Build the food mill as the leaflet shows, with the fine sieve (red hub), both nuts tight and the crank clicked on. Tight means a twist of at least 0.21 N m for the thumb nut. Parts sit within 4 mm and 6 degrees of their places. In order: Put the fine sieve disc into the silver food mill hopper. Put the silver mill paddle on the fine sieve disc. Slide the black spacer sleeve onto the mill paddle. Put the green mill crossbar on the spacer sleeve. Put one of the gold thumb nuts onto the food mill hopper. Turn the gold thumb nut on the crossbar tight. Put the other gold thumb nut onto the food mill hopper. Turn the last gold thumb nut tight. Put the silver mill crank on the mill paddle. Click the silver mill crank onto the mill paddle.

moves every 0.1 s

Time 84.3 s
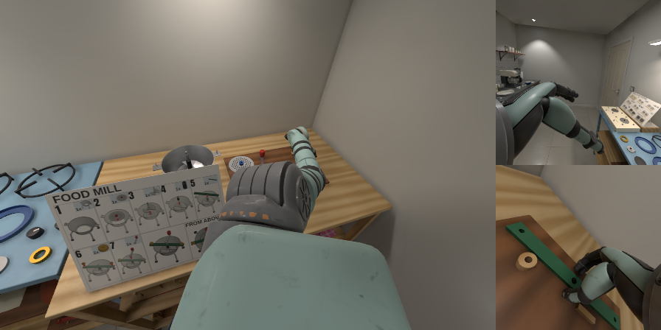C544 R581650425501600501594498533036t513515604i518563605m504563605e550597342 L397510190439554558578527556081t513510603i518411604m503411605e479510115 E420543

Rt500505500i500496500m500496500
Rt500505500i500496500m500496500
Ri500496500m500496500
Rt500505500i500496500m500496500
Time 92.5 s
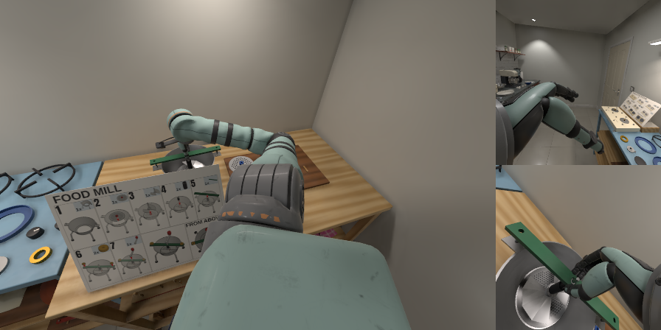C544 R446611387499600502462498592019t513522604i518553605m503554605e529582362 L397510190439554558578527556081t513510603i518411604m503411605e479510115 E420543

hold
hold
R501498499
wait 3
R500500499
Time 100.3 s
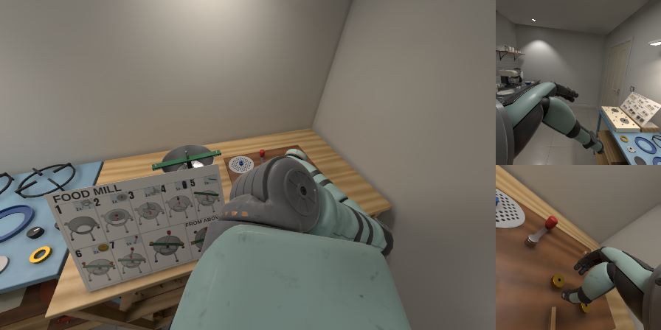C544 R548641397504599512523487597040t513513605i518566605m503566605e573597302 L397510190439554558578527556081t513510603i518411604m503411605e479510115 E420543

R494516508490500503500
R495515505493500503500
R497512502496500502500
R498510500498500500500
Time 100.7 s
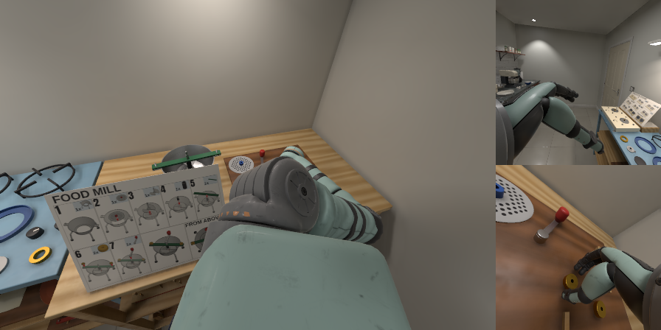C544 R546648398500600501523499597040t513513605i518566605m503566605e572597308 L397510190439554558578527556081t513510603i518411604m503411605e479510115 E420543

R499505500
R499500500500500500500
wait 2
Rt500504500i500497500m500498500
Rt500506500i500495500m500496500
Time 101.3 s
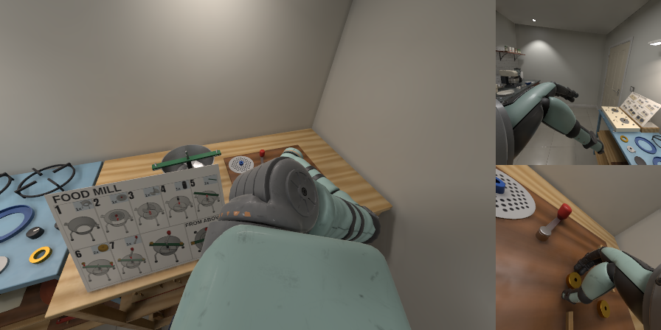C544 R546650399500600500523500597039t513513605i518565605m503565605e571597308 L397510190439554558578527556081t513510603i518411604m503411605e479510115 E420543

Rm500496500
Rt500505499i500495500m500496500
R499499500t500505499i500496500m500496500
Rt500504500i500496500m500496500
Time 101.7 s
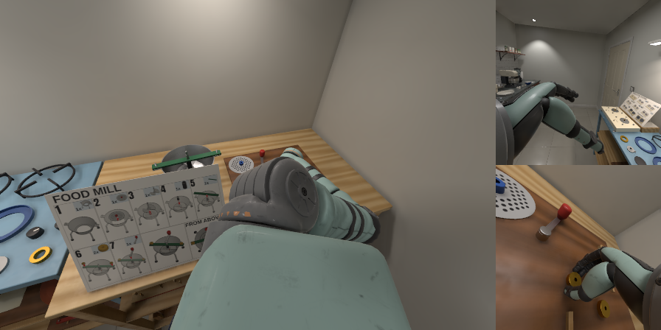C544 R546650399500600500523500597027t513520604i518559605m503560605e571598309 L397510190439554558578527556081t513510603i518411604m503411605e479510115 E420543

Ri500496500m500496500
Rt500498500i500496500m500496500
Ri500501500m500496500
Rm500496500
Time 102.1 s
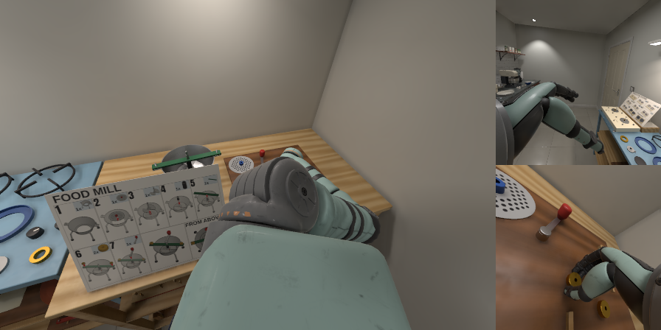C544 R546650399500600500523500597025t513519604i518557605m503555605e571598309 L397510190439554558578527556081t513510603i518411604m503411605e479510115 E420543

Rt500502500i500499500m500501500
Rt500506499i500495499m500500499
R499497500
R498491500
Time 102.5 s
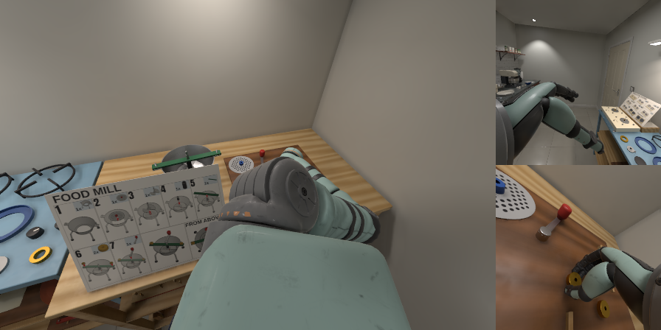C544 R546649399500600500523500597023t512521604i518555605m503556605e571597309 L397510190439554558578527556081t513510603i518411604m503411605e479510115 E420543

R496484500t501506499i499496499m500498500
R489477503499498499500t501507499
R481471508499495499500i500495499
R473468516501491499500t501507499m500497499
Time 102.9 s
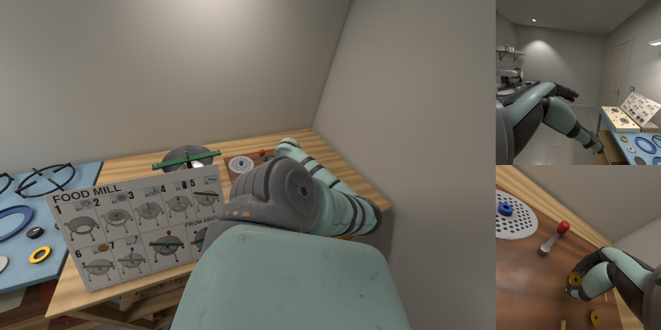C544 R540639401501600500518500598022t513521604i518555605m503556605e572594313 L397510190439554558578527556081t513510603i518411604m503411605e479510115 E420543

R468466523502488501500t501508499i500494499
R465466526502486502500t501508498
R464467526502485502500i499494498
R465469523503484501500t501509498i499493498m500497499
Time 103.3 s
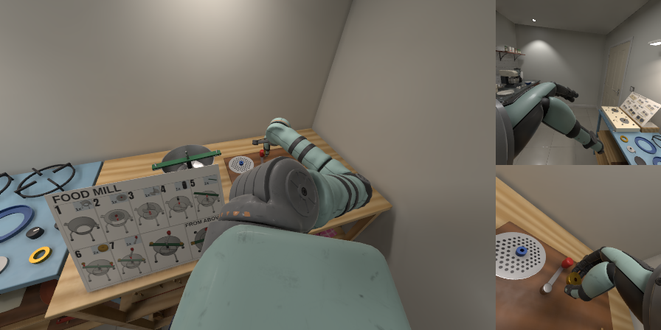C544 R525625412499600503496497600021t513521604i518555605m503555605e570588326 L397510190439554558578527556081t513510603i518411604m503411605e479510115 E420543

R466471517503482501500t501510498
R469474509503481501500i500492498
R472477503503481501500
R474481498502482501500m501497499
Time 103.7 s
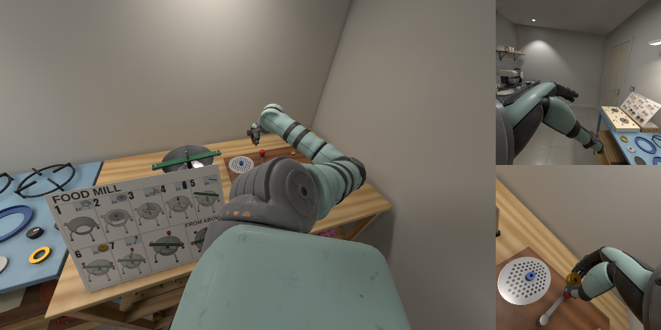C544 R512615416497600506468493595021t513521604i518555605m503555605e568582335 L397510190439554558578527556081t513510603i518411604m503411605e479510115 E420543

R476483495502482501500
R477485492503481500500
R478487490503481500500
R479487489502481500500
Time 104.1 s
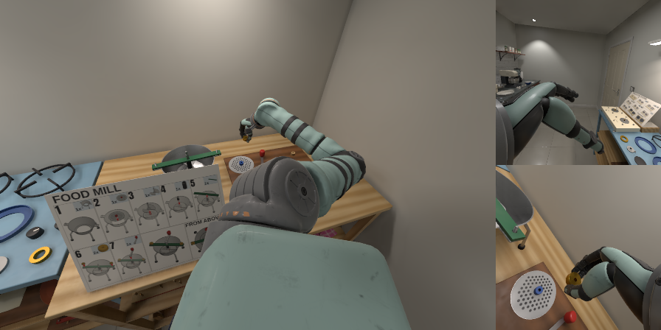C544 R502609413495600508443490581021t513521604i518555605m504555605e568579338 L397510190439554558578527556081t513510603i518411604m503411605e479510115 E420543

R480488487502481499500
R480489486502482499500
R481490485502482499500e497499504
R481490484502481499500e497499504
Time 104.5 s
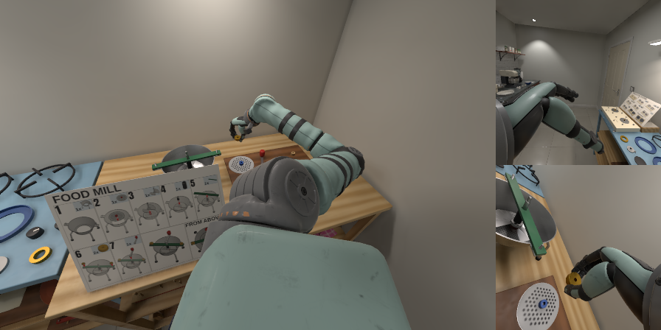C544 R493605407494599510422489562021t513521604i518555605m504555605e567577339 L397510190439554558578527556081t513510603i518411604m503411605e479510115 E420543

R481491483502481499500e497499504
R482492482501481499500
R482492482501481499500
R482492482502481499500
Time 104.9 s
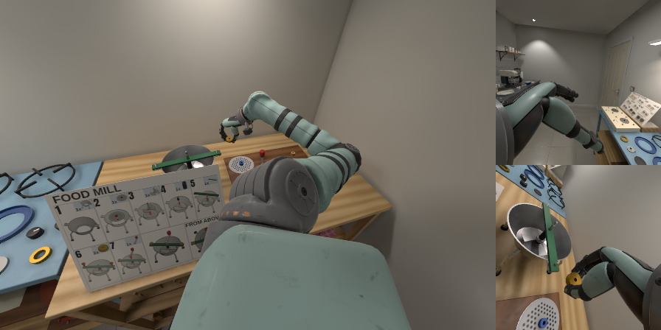C544 R486602399493599511407489536021t513521604i518555605m504555605e565576342 L397510190439554558578527556081t513510603i518411604m503411605e479510115 E420543

R482492482502481499500
R481492483502482498500
R480493483502482498500
R480493483502481498500
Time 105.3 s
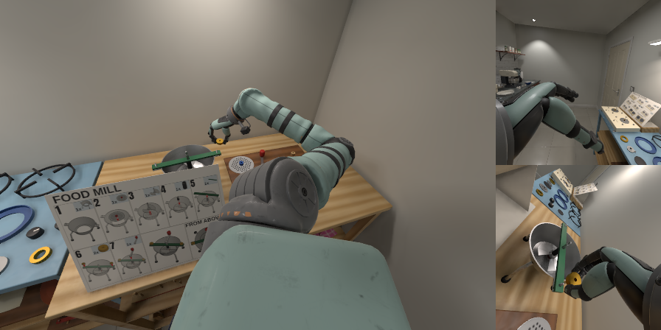C544 R477600392492599513401491508021t513521604i518555605m504555605e562574346 L397510190439554558578527556081t513510603i518411604m503411605e479510115 E420543

R480494483501481498500
R479494484501481498500
R478494485501482498500
R477495486501482498500
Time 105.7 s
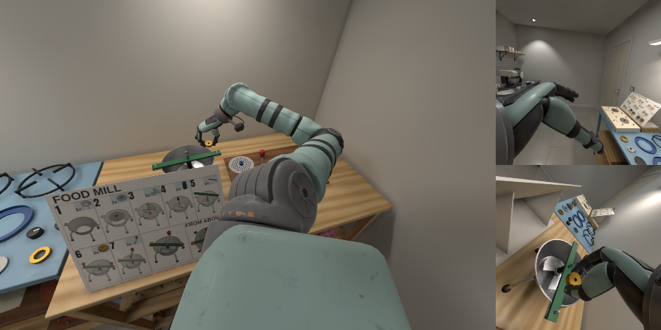C544 R468598385492599512402495480021t513521604i518555605m504555605e556571352 L397510190439554558578527556081t513510603i518411604m503411605e479510115 E420543

R476496486501481498500
R474496487501481498500
R473497488501482497500
R471498489500482497500
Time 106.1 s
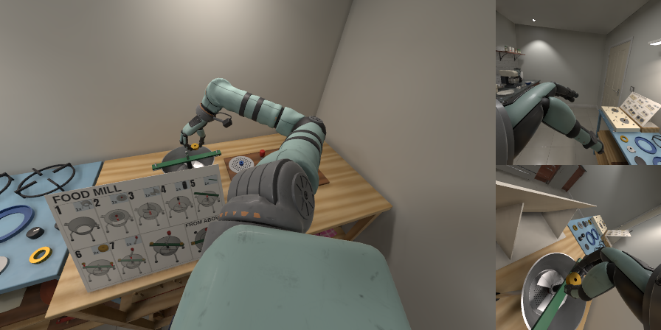C544 R457597380493599512412499452021t513521604i518555605m504555605e546567359 L397510190439554558578527556081t513510603i518411604m503411605e479510115 E420543

R468500490499481497500
R465502493499481497500
R462503495498482497500
R459506496498482497500e447493513
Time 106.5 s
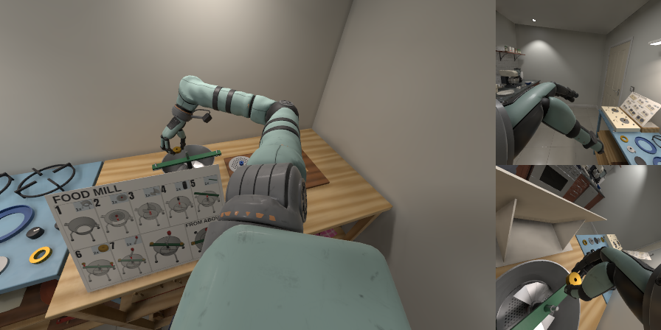C544 R441599377496600507429502429021t513521604i518555605m504555605e528560367 L397510190439554558578527556081t513510603i518411604m503411605e479510115 E420543

R459508498498483497500e443503509
R459510499497484497500e441515503
R460513498497485498500e440521498
R467515497497488499500t501511497i499493498
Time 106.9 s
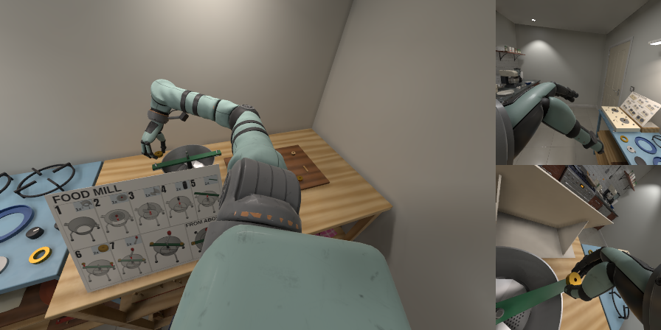C544 R424605377500600501448501414021t513521604i518555605m504555605e502565369 L397510190439555558578527556081t513510603i518411604m503411605e480510115 E420543

R478514496498492500500
R489508496
hold
R502499498501500500500
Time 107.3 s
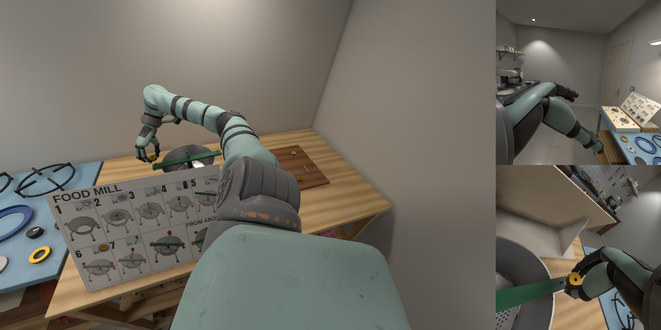C544 R420608376500600500453500412021t513521604i518555605m504555605e493569367 L398510190439554558578527556081t513510603i518411604m503411605e480510115 E420543

hold
R500500499
R500503498
R502506497
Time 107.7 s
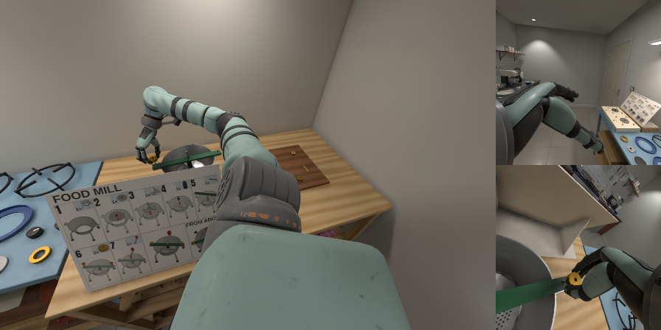C544 R420610376500600500453501412021t513521604i518555605m504555605e493569367 L397510190440554558578527556081t513510603i518411604m503411605e480510115 E420543

R502507498
R502505498
R502502499
hold
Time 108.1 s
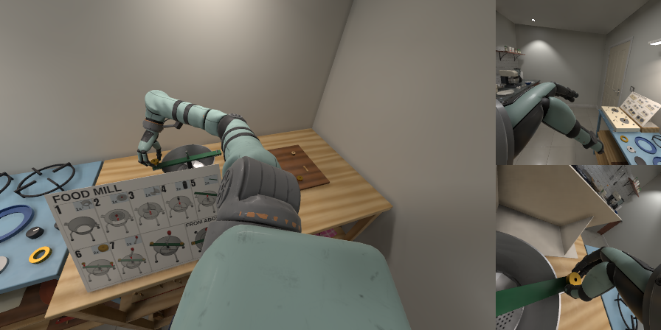C544 R420613376500600500453500412021t513521604i518555605m504555605e494571367 L397510190439554558578527556081t513510603i518411604m503411605e479510115 E420543

hold
hold
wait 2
R503497498
hold
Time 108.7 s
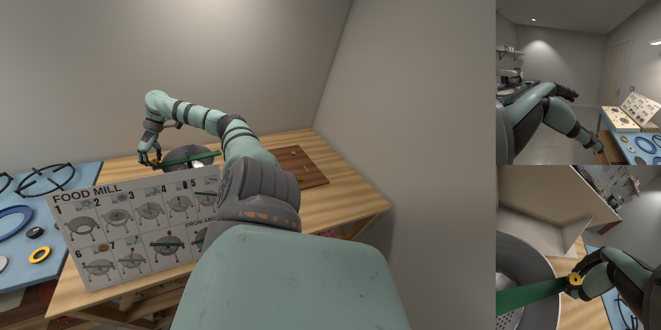C544 R421613375500600500453500412021t513521604i518555605m504555605e494571367 L397510190440554558578527556081t513510603i518411604m503411605e480510115 E420543

hold
R501498498
R502500498
R502501498
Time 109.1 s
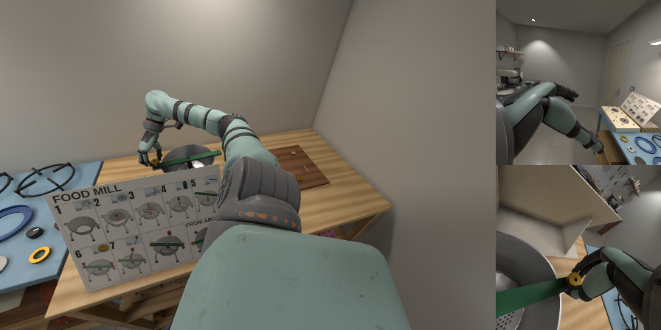C544 R421613375500600500453500412021t512521604i517555605m504555605e495571367 L397510190439555558578527556081t513510603i518411604m503411605e480510115 E420543

R501501498500504500500
R501500499500523500500
R501499499500544500500
R502498499500554500500
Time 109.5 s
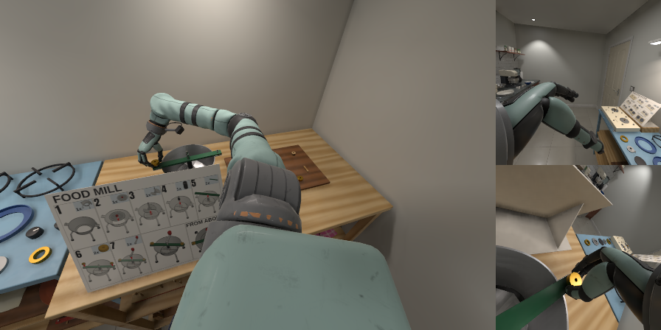C544 R421614375501600501426501433021t511521604i518554605m504555605e504570368 L398510190440555558578527556081t513510603i518411604m503411605e480510115 E420543

R502498499500555500500
R501498499500554501500t504511498m499496499
R501499498500553501500e512465502
R501499497499551501500
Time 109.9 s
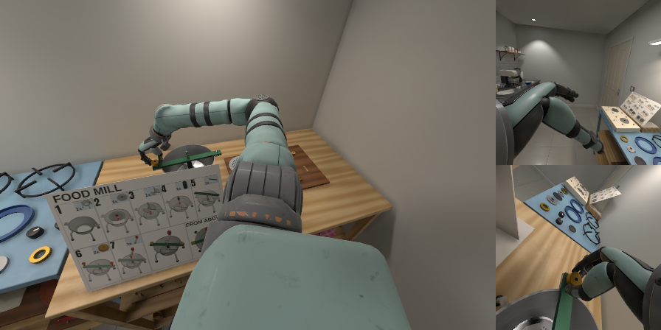C544 R420614376502600501400502509021t512523604i518556605m503556605e515557370 L397510190439554558578527556081t513510603i518411604m503411605e479510115 E420543

R501499498499550501500
R501499499500552501500
R501499499501554500500
R501498499501555500500t503508498i500490498
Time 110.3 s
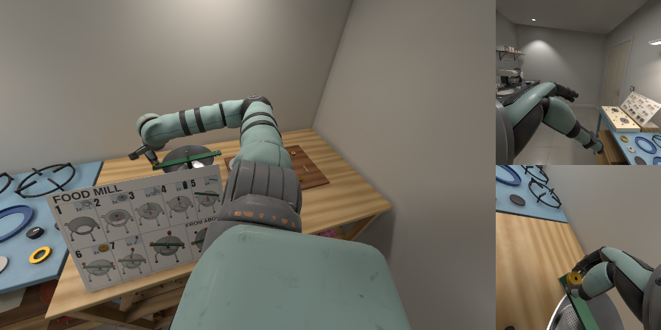C544 R420614376501600499436501577020t513523604i518557606m502556605e508559370 L397510190439555558578527556081t513510603i518411604m503411605e479510115 E420543

R501499499501555500500
R501498499501539500500
R501498499501516499500t500509498i499490497m501497499
hold
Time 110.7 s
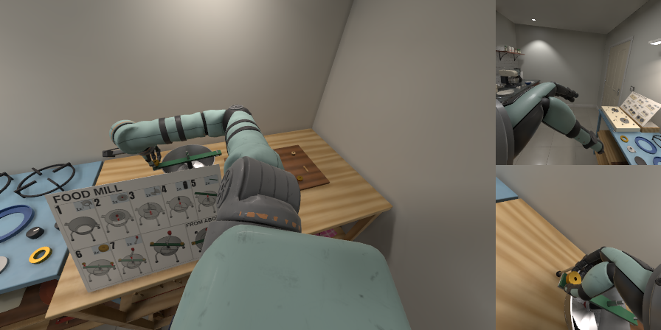C544 R420614376500600500486500599020t514522604i518556606m503555605e497565368 L397510190440555558578527556081t513510603i518411604m503411605e480510115 E420543

hold
Rt501509498i499492498
R502499499500498500500t500504499i500496499m500499500
R502499499500493500500t500499500i500501500m499500500
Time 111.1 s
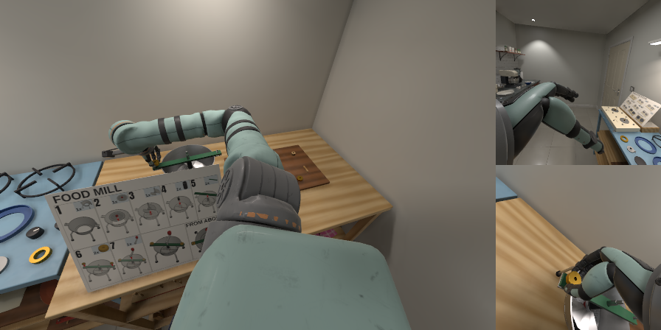C544 R420614376500600500485500599021t513522604i519556606m503555605e497565368 L397510190439554558578527556081t513510603i518411604m503411605e480510115 E420543

R502499499500486500500t500499500m500501500
R501499498500471500500t500498500i500501500m500502500
R501499499500457501500t500497500i500501500m500503500
R501498499500451501500t500496500i500503500m500504500
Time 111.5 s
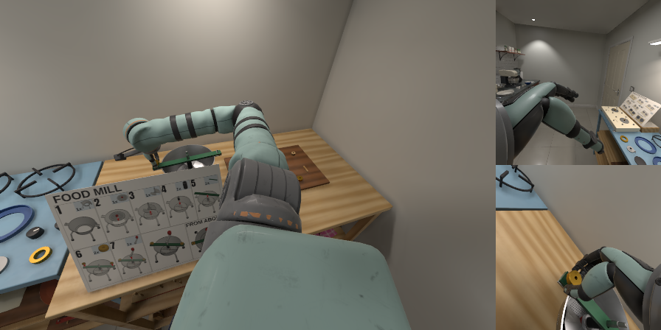C544 R420614376501600500446500584025t514520604i519559606m503557605e506561370 L397510190440554558578527556081t513510603i518411604m503411605e479510115 E420543

R501497498500450501500t499496500i499504499m501506500e528480501
R501497498499449501500m501504500 Le500500500
R500497499500450501500i499501500
R499495501500451501500
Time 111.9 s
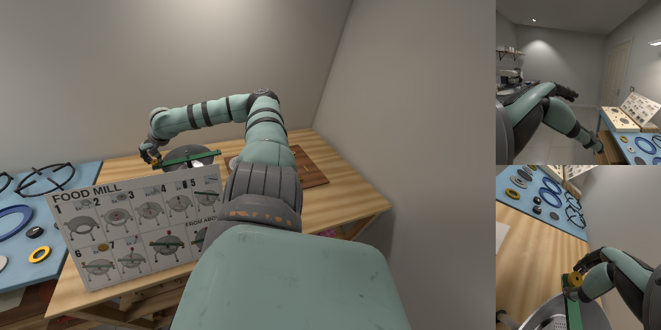C544 R420614375501600500403501523033t513517604i518563605m503563605e515554370 L397510190439554558578527556081t513510603i518411604m503411605e479510115 E420543

R500500501500451501500m500499500
R500498500499450501500
R500498499499449500500
R500498499499449500500
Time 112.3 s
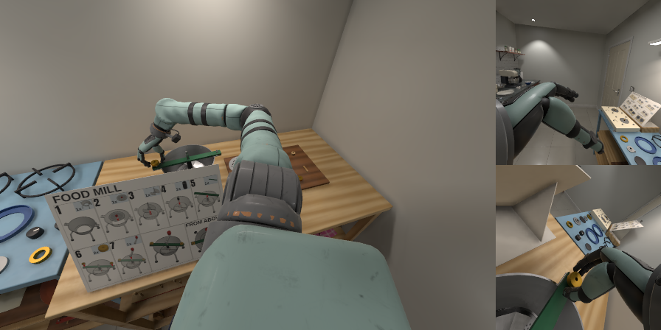C544 R420614375500600500413501450033t513516604i517562606m503562605e508566369 L397510190439554558578527556081t513510603i518411604m503411605e479510115 E420543

R500498498500450500500
R501498497500450500500
R501498498500453500500
R500497499501470500500
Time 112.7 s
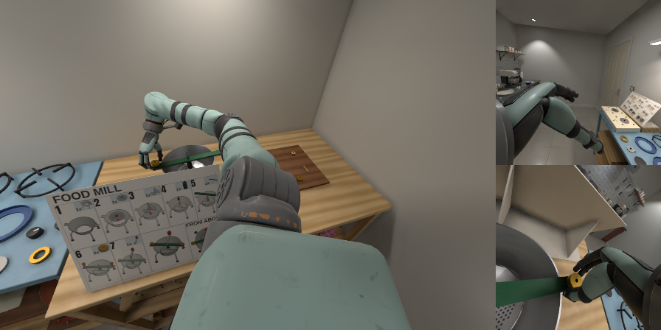C544 R421614375499600499470499405033t513516604i517562606m503562605e489571366 L397510190439554558578527556081t513510603i518411604m503411605e479510115 E420543

hold
R502498499
R503498499500500499500
hold
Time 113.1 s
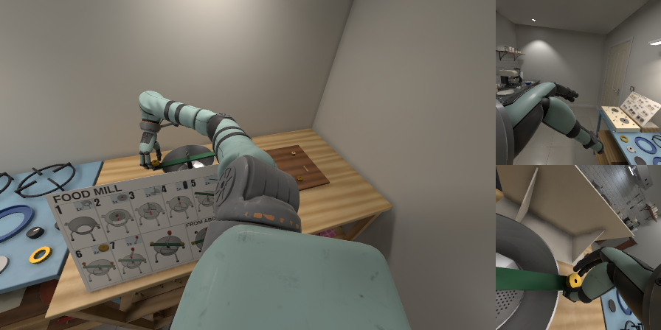C544 R421614375500600500479500402033t513516604i517562606m503562605e486570365 L398510190439554558578527556081t513510603i518411604m503411605e479510115 E420543

hold
hold
hold
R500499499
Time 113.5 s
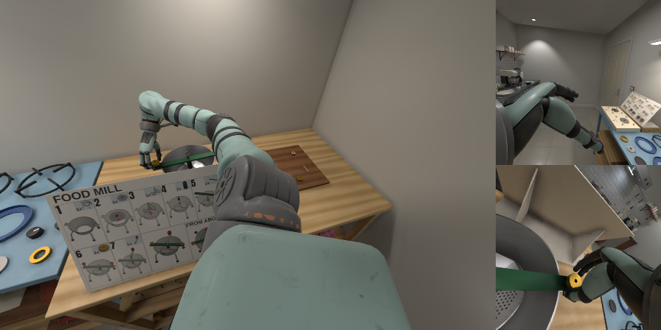C544 R421614375500600500479500402033t513516604i517562606m503562605e486570365 L397510190440555558578527556081t513510603i518411604m503411605e480510115 E420543

R499499500
hold
hold
hold
Rt500505500i500494500m500495500
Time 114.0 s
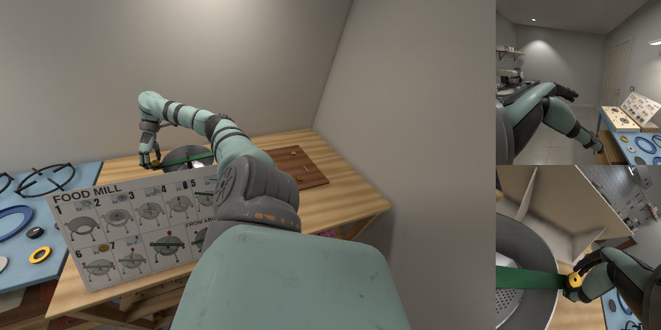C544 R420614376500600500479500402033t513516604i517562606m503561605e485570365 L397510190439554558578527556081t513510603i518411604m503411605e479510115 E420543

hold
R501498499501501500500i500493500m500495500
Rt500499500i500494500m500495500
R501498499500502500500i500498500m500495500
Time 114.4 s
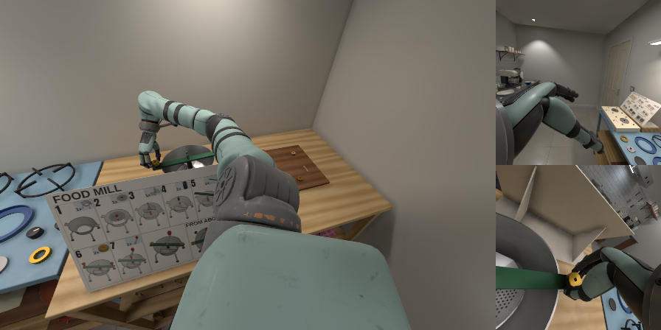C544 R420614376500600500477500403024t513519605i518556606m504555606e486570365 L397510190439554558578527556081t513510603i518411604m503411605e479510115 E420543

R501498499500503500500m500494500
R501498499500507500500t500503499i500495498m500499499
R501499500500514500500t501508499i500493498m500498498
R501499500500531500500t501512498i500491498m500497498
